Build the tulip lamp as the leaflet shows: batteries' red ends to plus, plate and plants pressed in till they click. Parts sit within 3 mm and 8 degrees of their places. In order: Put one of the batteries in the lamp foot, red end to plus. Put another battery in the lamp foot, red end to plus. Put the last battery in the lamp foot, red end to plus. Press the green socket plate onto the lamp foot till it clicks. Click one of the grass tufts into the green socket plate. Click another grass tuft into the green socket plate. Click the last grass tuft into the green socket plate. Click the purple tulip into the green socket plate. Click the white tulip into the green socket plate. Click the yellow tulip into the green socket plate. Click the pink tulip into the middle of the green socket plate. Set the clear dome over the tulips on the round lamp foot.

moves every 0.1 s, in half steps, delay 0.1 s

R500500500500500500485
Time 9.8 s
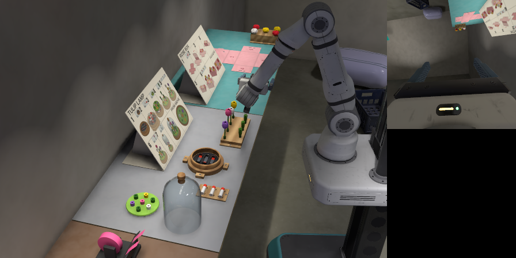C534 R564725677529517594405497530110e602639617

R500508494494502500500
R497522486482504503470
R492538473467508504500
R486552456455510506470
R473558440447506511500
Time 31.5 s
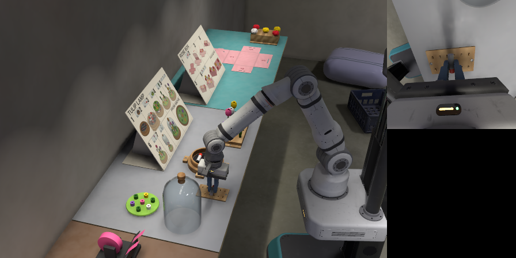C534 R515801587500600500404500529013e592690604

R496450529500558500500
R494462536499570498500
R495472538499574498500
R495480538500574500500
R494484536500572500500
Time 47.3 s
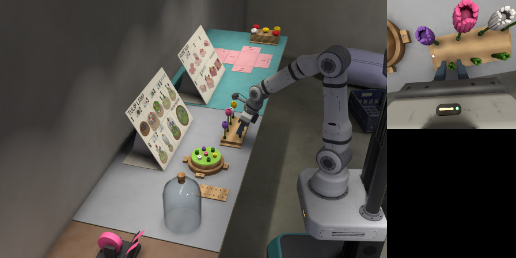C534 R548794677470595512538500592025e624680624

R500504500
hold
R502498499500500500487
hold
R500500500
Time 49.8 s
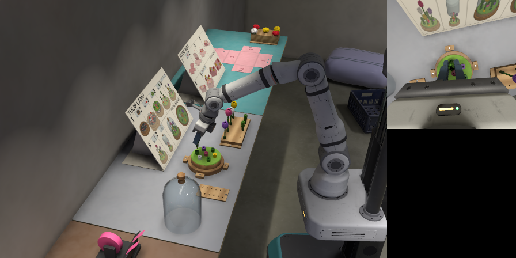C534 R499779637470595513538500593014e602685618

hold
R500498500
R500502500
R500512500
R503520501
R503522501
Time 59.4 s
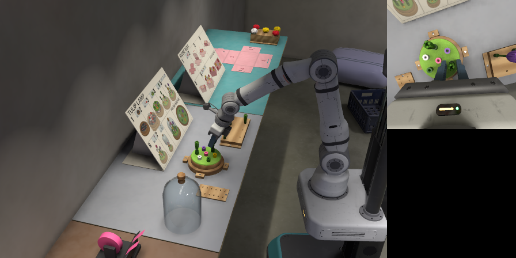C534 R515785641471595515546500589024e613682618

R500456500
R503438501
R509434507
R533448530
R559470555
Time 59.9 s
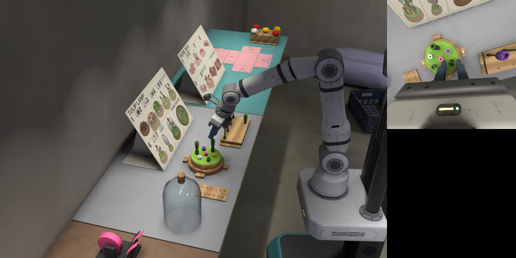C534 R516772642471594515546500589024e619680617

R571488570
R570500574
R566508580
R563512583
R558514585502498499500
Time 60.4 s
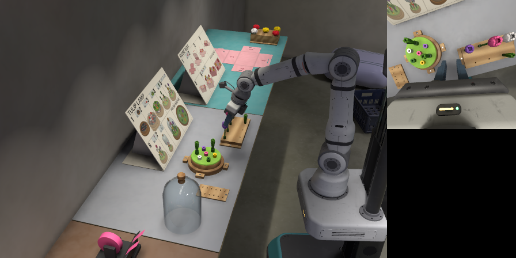C534 R533769660471594515546501589024e631679616

R554516587
R549520591
R545522592
R541526592
R536530591
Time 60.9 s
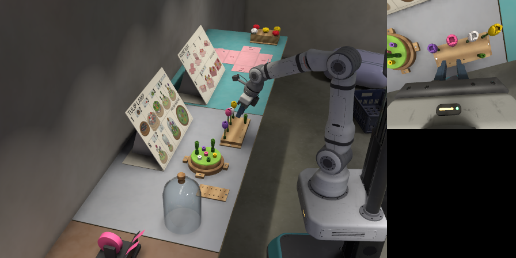C534 R549774686470594514545501589024e629679621

R529534588
R523538579
R516536554
R507530531
R502516512
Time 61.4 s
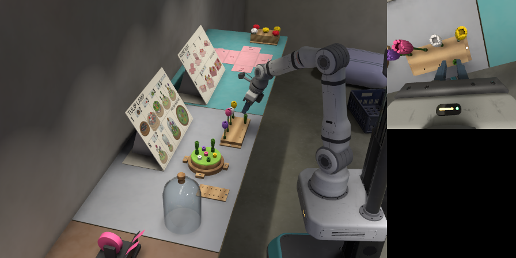C534 R556784706470594514545501589024e623681633

hold
R500500500
hold
R500502500
R500514500
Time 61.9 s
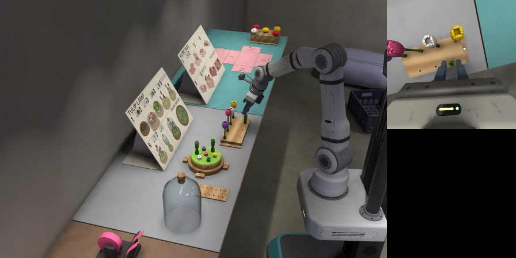C534 R556785707471594515545500589024e622682633

R500526500
R500532500
R500532500
R500528500
R500522500
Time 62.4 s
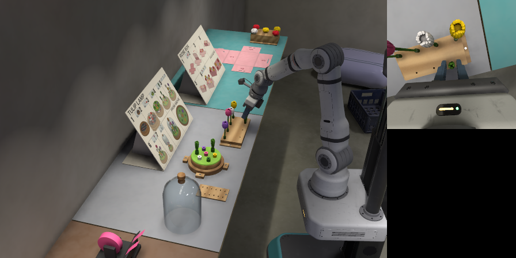C534 R556792706471594515545500589024e620683636

R502512499
R500504500
R500500500
R500500500500500500488
hold
hold
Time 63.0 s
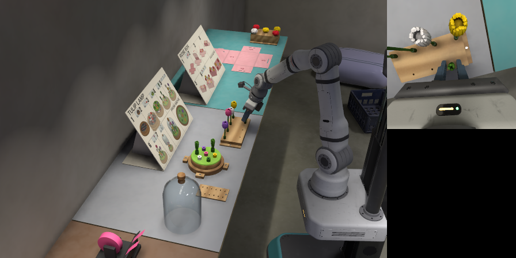C534 R556795706471594515545500589024e619683638

hold
R500496500
R500476500
R498456494500500500497
R493448469
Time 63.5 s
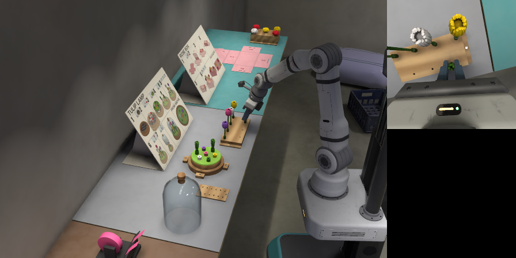C534 R556793706471594515545500589014e620683637

R483450438
R474458414
R470468402
R464476398
R460478398
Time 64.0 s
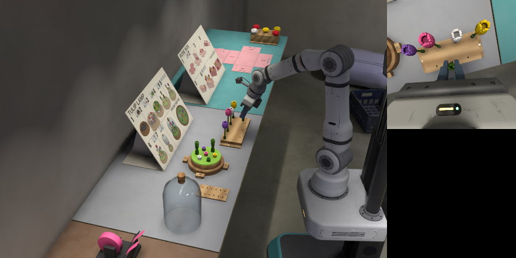C534 R551781689471594515545500589014e627679623

R456482399
R454484400
R449486399
R444488401
R441490405
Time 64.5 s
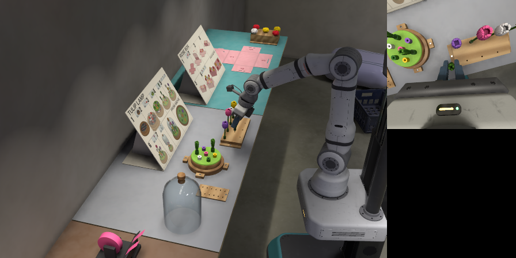C534 R539776662471594516545499589014e632679616

R438492408
R434496409498498501500
R430500411
R430508415
R435514424
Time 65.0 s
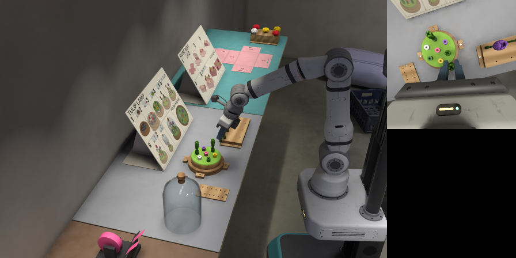C534 R522774637471594516545499589014e624679615

R453520447
R472522470
R486514486
R494506496498500501500
hold
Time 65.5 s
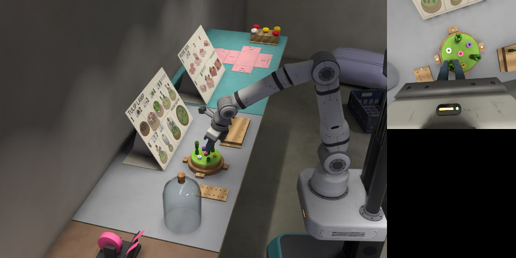C534 R511779624471594515545499589014e612682614

hold
R503510501
R503520501
R501524502
R500522500
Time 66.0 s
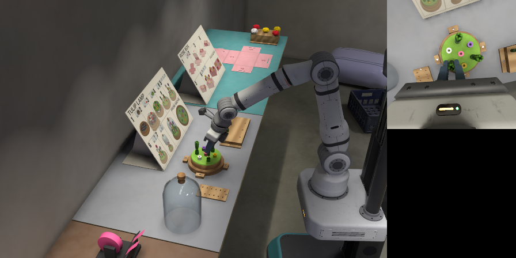C534 R511781624470594515545500589014e612682614

R500520500
R500516500
R500514500
hold
hold
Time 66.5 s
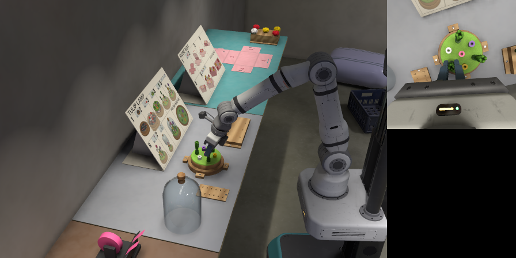C534 R511784624470594515545500589014e610682614

R501506502
R501502502499500498510
R500500500
hold
hold
hold
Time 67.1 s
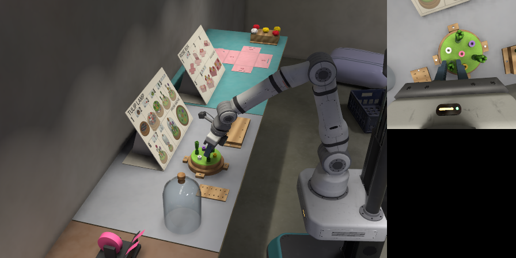C534 R511785624471594515545500589024e610682614

hold
R501496502
R501478502
R500456500
R500438500
R505434507500500500503
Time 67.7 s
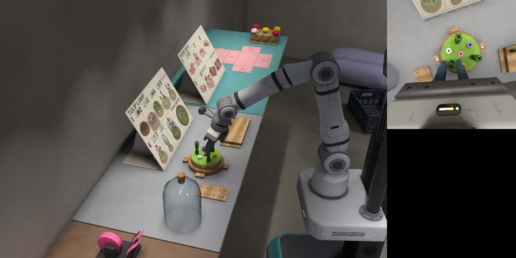C534 R511778624471594515545500589024e612682614

R515440535
R525454566501500502506
R532470586
R537484593500502500504
R538496595
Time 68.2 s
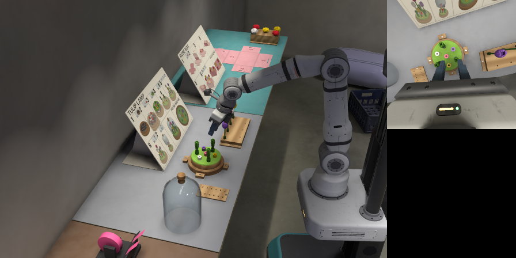C534 R517766639470594515545501589034e622680616

R536502596502500499500
R536510596
R537514593
R535524587503502501500
R529530577
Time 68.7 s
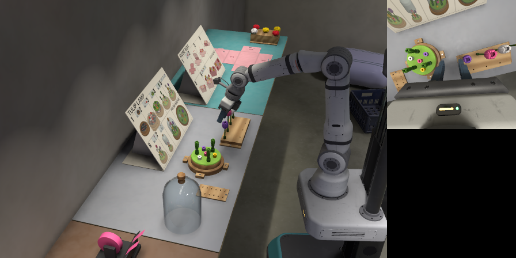C534 R527767665470594515545501589034e625679619

R519534551
R510530526
R504518509
R501506504
hold
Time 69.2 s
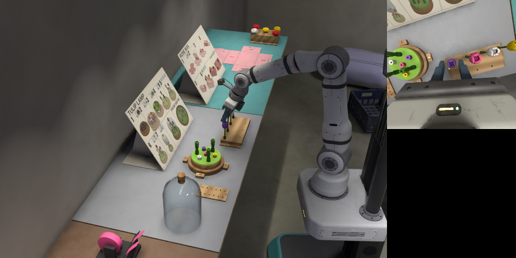C534 R530775675469594515546500589034e622680622

hold
R499514498
R499528498
R500534500
R500532500
R500528500
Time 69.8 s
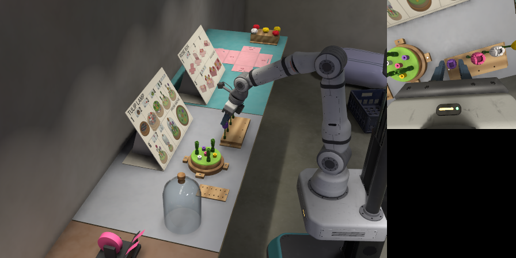C534 R530779675470594516546500589034e621680623

R500522500
R500512500
hold
hold
R500500500500500500482
hold
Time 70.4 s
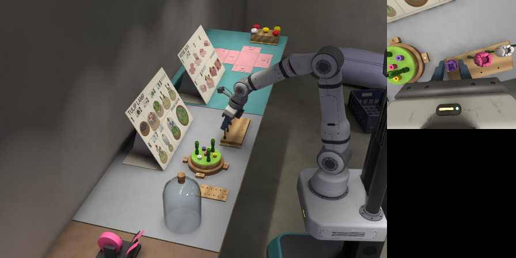C534 R530784675470594516546500589034e618681624

hold
hold
hold
hold
R500496500
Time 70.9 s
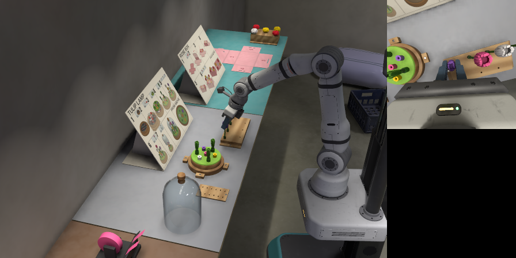C534 R530784675470594516546500589019e618681625

R502478499
R499458496
R487442483
R472436466
R457442443
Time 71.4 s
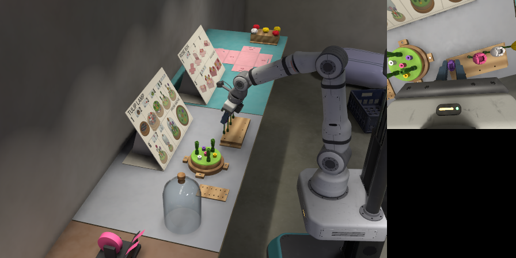C534 R528775672470594516546500589018e621680622

R448452430
R439464422
R438474419
R440490420
R445504429
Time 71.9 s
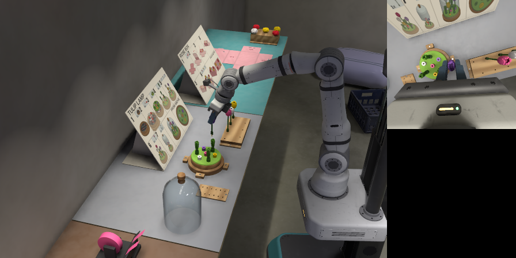C534 R513764652470594516546499589018e619680619

R461518453
R479526474
R494518489
R499506498
hold
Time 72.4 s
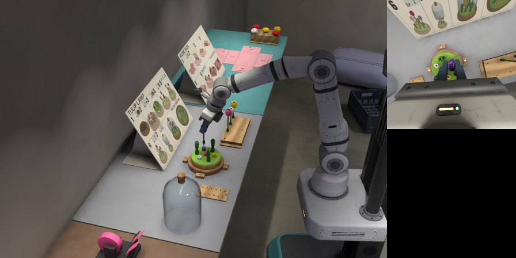C534 R506768643470594516546500589018e612682618

hold
R500512500
R501522502
R501524502
R500520500
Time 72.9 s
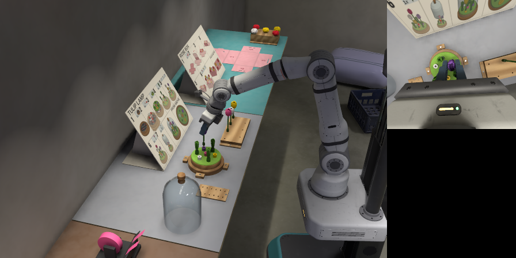C534 R506771643470594516546500589018e611682618

R500518500
R500518500
hold
R500514500
hold
hold
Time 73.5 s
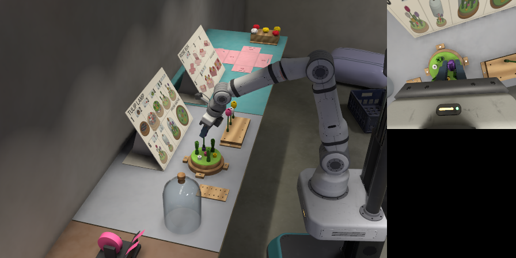C534 R506774643469594516546500589018e610682618

R501506502
R501500502499500498513
hold
hold
R500498500
R500494500
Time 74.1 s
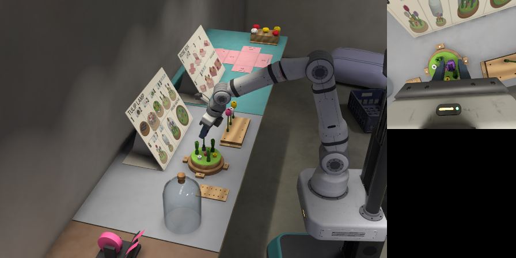C534 R506774643469594516546500589031e610682618

R500474500
R500450500
R503434503
R509430514
R526442546500502500500
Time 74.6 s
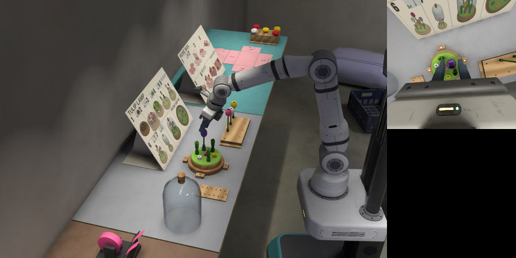C534 R506765644469594516546500589031e613682618

R542460578500504500503
R549476597500504500500
R552490598500504500500
R554498597500504500500
R554504599500504500500
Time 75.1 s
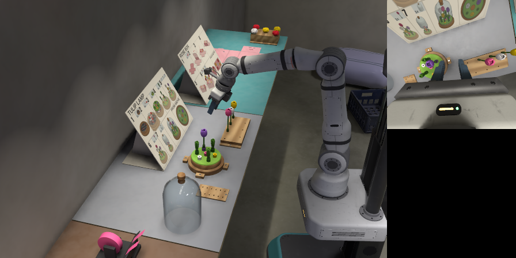C534 R517755664470594516548500588034e621680620

R552512598502504499500
R550518599502504499500
R549526597502504499500
R550536592502506499500
R541552576
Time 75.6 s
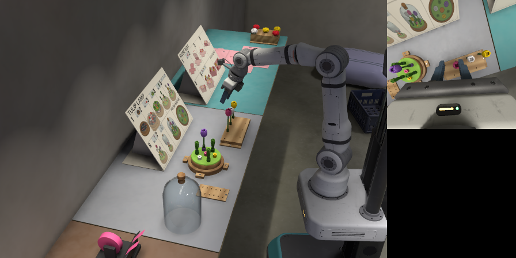C534 R531759690470594517551501586034e622680625

R531564561
R517560534500502500500
R507546512
R501524502
R500510500
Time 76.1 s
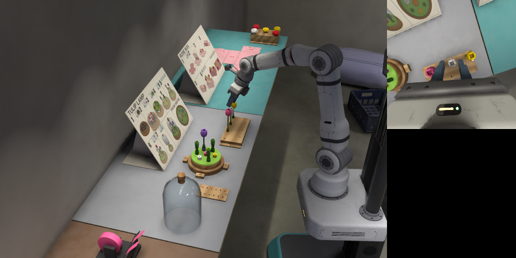C534 R539773704470594518553501585034e618682632

hold
hold
R500514500
R502528499
R500534500
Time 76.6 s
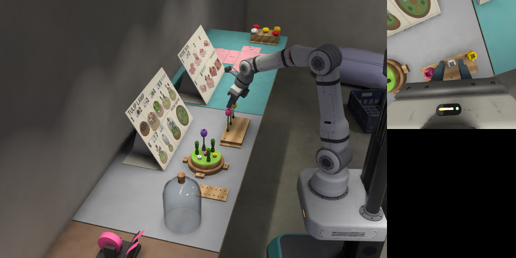C534 R539775703470594518553500585034e618682633

R500532500
R500530500
R502524499
R502514499
R500504500
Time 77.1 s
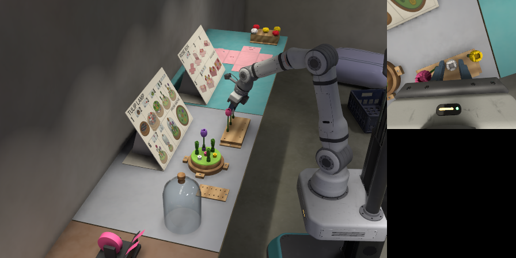C534 R539784703470594518553500585034e615683635

hold
R500498500500500500482
hold
hold
hold
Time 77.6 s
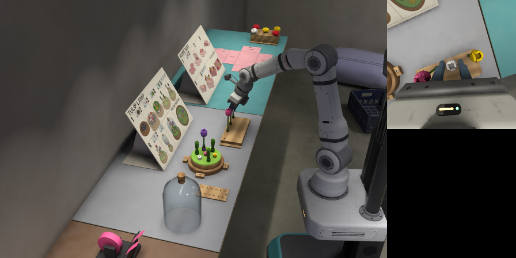C534 R539784703470594518553501585030e615683635

hold
hold
R500496500
R500480500
R501460497
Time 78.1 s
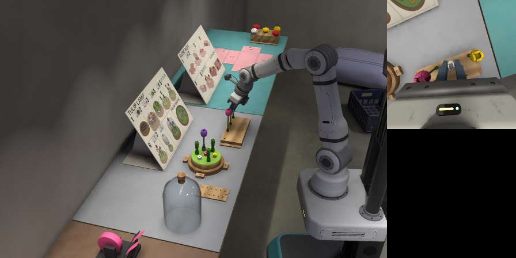C534 R539784703471594518553501585018e615683635

R504440488
R508428476
R516430451
R523438430
R522448415
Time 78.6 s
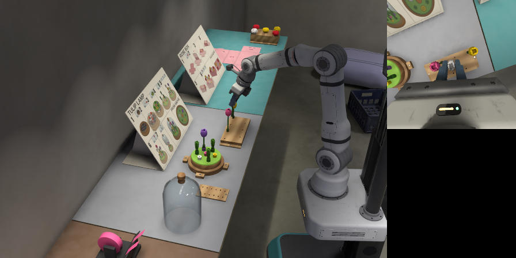C534 R541769698470594518553500585018e623680627

R519458409
R512468406
R503472401
R493478400
R484484401
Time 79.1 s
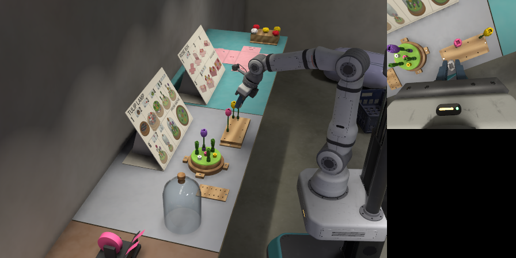C534 R544757673471594519553500585018e639678613

R471490404
R457494407
R442498415
R433504423
R423510431
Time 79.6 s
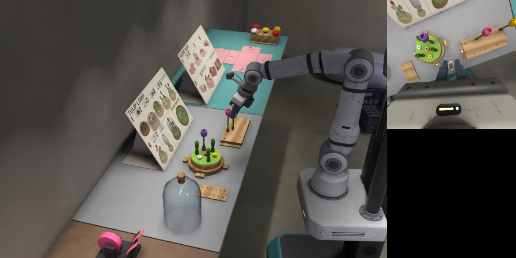C534 R535754648471594519553499585018e641679613

R416514440
R412520448
R412526454
R418534463498498501500
R427542472
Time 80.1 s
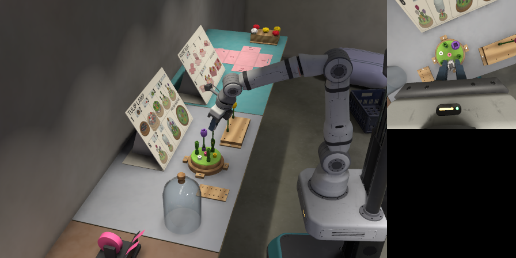C534 R513759632471594519553499585018e621680615

R451540484
R476532492
R493518498
hold
hold
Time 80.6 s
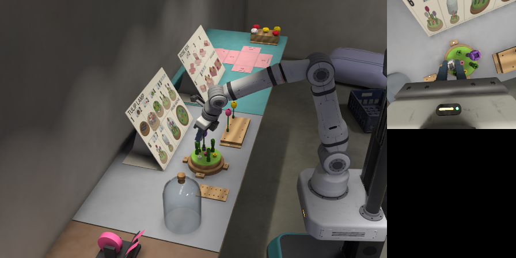C534 R502768627471594518553500585018e608683614

hold
hold
R500510500
R502522499
R502524499
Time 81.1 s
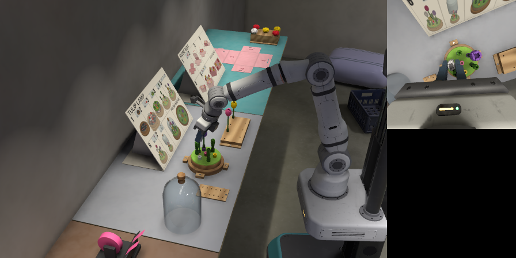C534 R502770628471594518553500585018e608683614

R500520500
R500518500
R500518500
R500514500
hold
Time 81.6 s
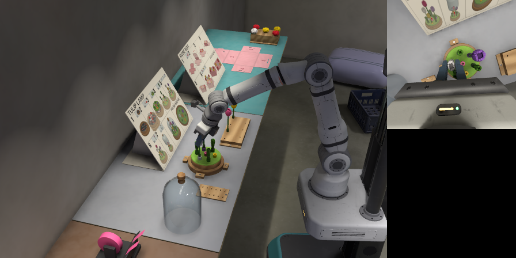C534 R502774627470594518553501585018e607683614

hold
R501506502
R501500502499502498513
hold
hold
hold
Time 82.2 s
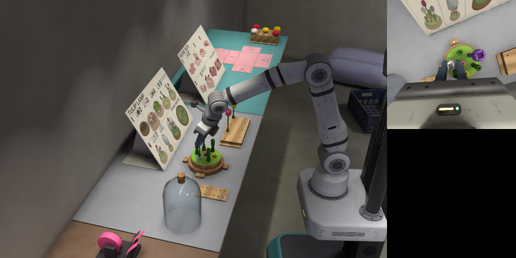C534 R502774627470594518553500585025e607683614

R500498500
hold
R500494500
R500476500
R500456500
R503440501
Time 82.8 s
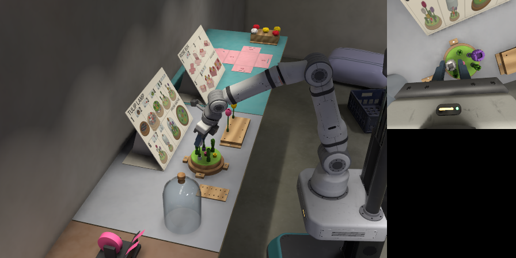C534 R502770627471594518553500585031e608683614

R505434509
R517444541500498500500
R532462574
R541478592500498500500
R543488593502498499503
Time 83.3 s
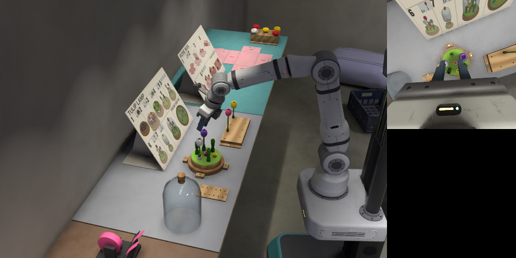C534 R505757636470594518552501585031e615681616

R543496593502498499500
R542500595
R542502595500498500500
R542502595
R542506595502498499500
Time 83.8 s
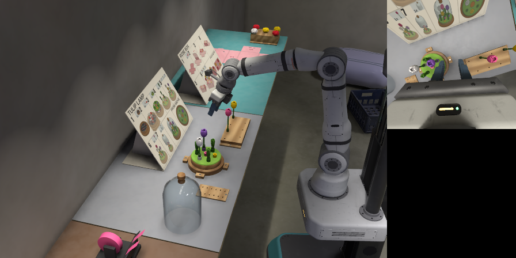C534 R517756662470594517550501586034e621680619

R542508595
R542512595
R542514595502498499500
R541516593
R541520592
